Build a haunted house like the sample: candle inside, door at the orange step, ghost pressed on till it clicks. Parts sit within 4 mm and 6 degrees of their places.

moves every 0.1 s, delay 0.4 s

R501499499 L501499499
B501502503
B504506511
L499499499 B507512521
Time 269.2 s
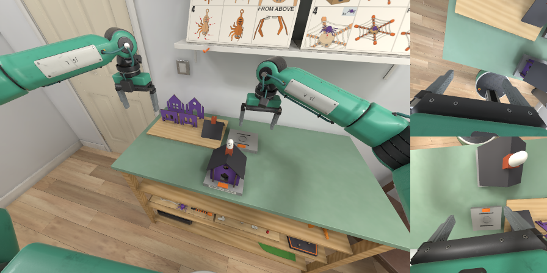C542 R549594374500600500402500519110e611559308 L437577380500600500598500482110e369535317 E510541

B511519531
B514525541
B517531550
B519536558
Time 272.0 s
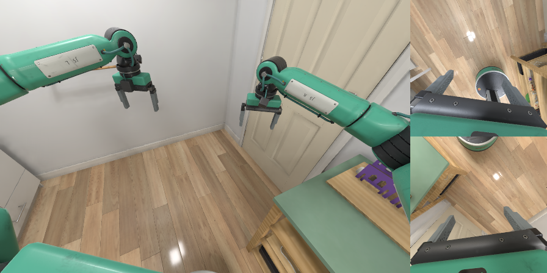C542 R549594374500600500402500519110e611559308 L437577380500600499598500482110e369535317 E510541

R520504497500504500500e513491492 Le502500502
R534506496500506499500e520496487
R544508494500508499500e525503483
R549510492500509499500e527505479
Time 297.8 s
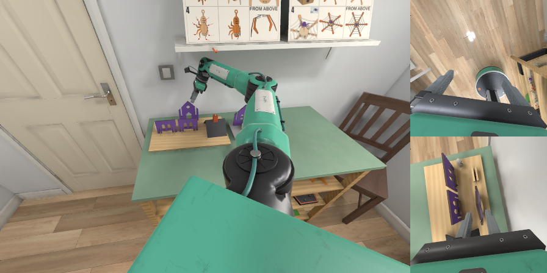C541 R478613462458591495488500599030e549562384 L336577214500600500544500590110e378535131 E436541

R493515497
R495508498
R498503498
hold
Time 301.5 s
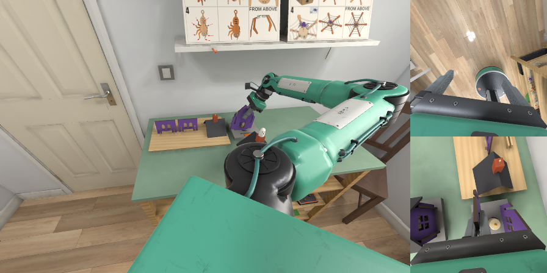C541 R553618426455589502488491599006e606549338 L336577214501600500544500590110e378535132 E436541

hold
hold
R500502499e500505501
R500506500
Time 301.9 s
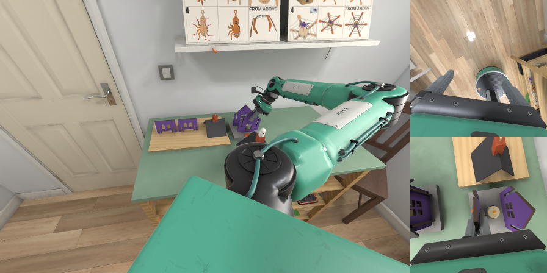C541 R561623427457590503487491599006e606550338 L336577214501600500544500590110e378535132 E436541

R501506500
R501504499
R501501496
R501501494
R501501495
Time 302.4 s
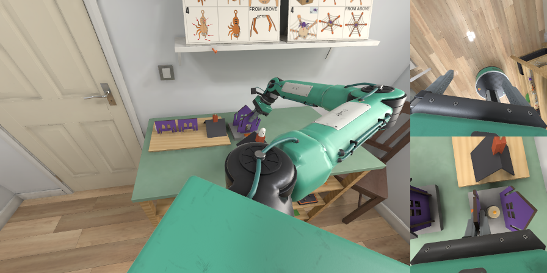C541 R561624427457590503487491599006e606551338 L336577214501600500544500590110e378535132 E436541

R501500496
R500500498498500500500
R500500501496500499500
R499502504494500499500
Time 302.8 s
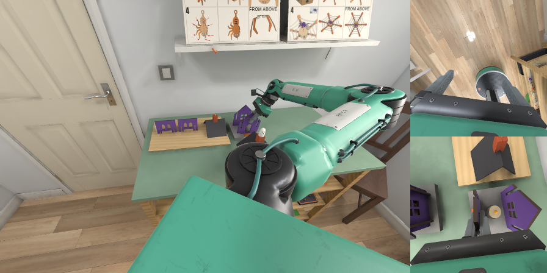C541 R561626426457590504487490599006e607551337 L336577214501600500544500590110e378535132 E436541

R499503505494500499500
R499502503495500499500
R500500501
hold
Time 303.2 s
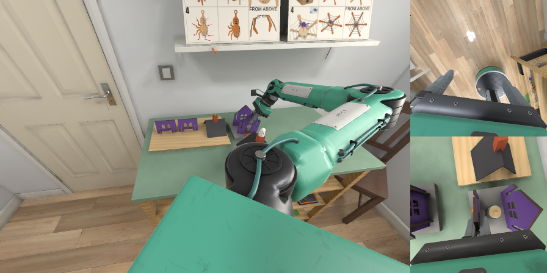C541 R561626427458591501487493599006e605552341 L336577214500600500544500590110e378535132 E436541

R501499499500500500500
hold
hold
hold
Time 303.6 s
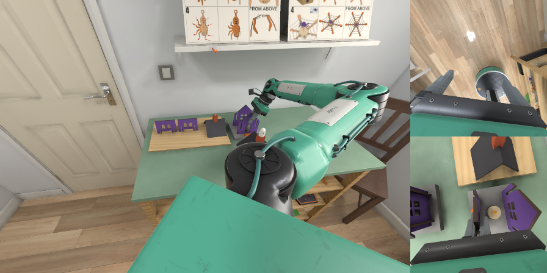C541 R561627428458591495487500599006e603552344 L336577214501600500544500590110e378535132 E436541

hold
R500499499500500500510
R500499499500500500508
hold
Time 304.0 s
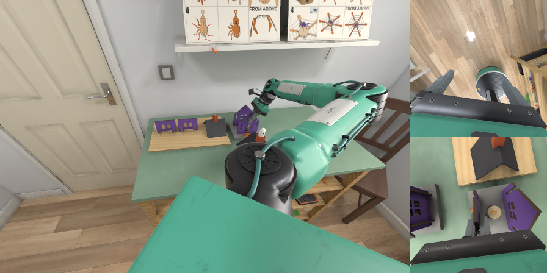C541 R561627429458591495487500599006e603552344 L336577214500600500544500590110e378535132 E436541

hold
hold
hold
R505490499500500500516
R509480500
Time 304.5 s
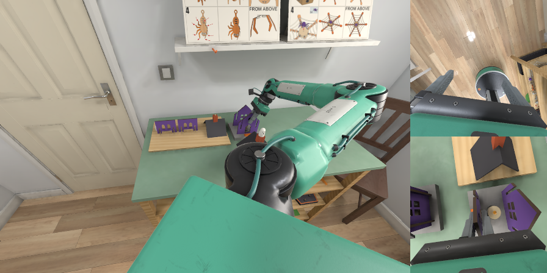C541 R561628429458591494487500599014e603552344 L336577214501600500544500590110e378535132 E436541

R513472500
R513469500
R507472500
R496478499500500499500
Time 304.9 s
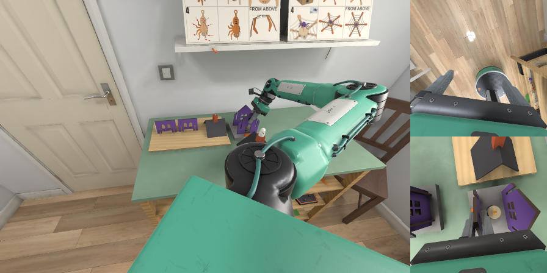C541 R561626429458591494487500599019e603551344 L336577214501600500544500590110e378535132 E436541

R479483499500500497500e497493502
R465486499501500495500e494492507
R455493500501500494500e489492514
R451501501501501494500e485493519
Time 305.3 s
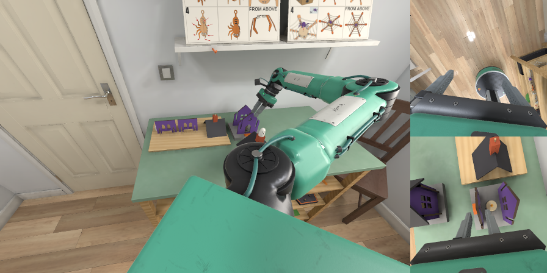C541 R565613429459591495487500599030e603547342 L336577214500600500544500590110e378535132 E436541

R449506503501501494500e482499523
R449508504501500494500
R449509504501500494500
R450508503501500493500
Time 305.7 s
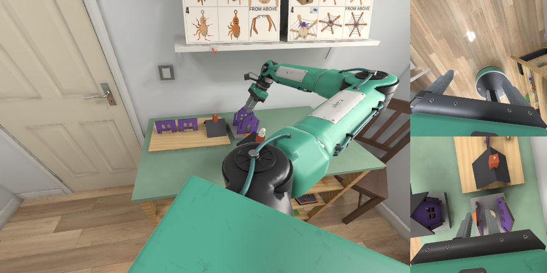C541 R549609430466594495487500599030e599543348 L336577214501600500544500590110e378535132 E436541

R449508503502500493500
R449508504502500494500
R449508504501500494500
R450509504501500493500
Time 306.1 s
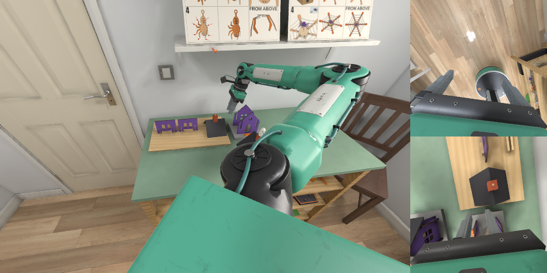C541 R526613432476597496488501599030e589544359 L336577214500600500544500590110e378535132 E436541

R449510503502500493500
R449510503502500493500
R452510503501500494500
R457510502501501495500
